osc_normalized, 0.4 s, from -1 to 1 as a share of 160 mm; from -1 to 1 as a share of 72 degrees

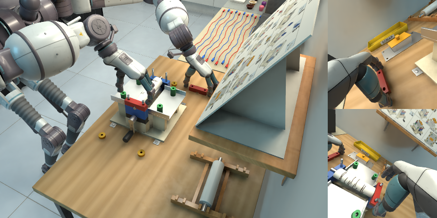R 698 -97 988, 1 0 -100, 100 -1 1, 101, tips 21 -3 153, 34 118 155, 9 118 155. L 826 237 821, -2 0 -100, -100 1 2, 101, tips 21 2 153, 34 -118 154, 9 -119 154. Base. Camera 1121 -715 1607, -32 65 -68, 89 45 1

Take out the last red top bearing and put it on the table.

[0.007, 0.001, -0.185, 0.000, 0.000, 0.000, -0.61, 0.000, 0.024, 0.000, 0.001, -0.015, 0.000, 0.000, -0.022, 0.000, 0.002, -0.001, 0.360, 0.000, 0.000, 0.000, -0.68, 0.000, 0.000, 0.000, 0.000, 0.000, 0.000, 0.000, 0.006, 0.000, 0.000, 0.000, 0.000]
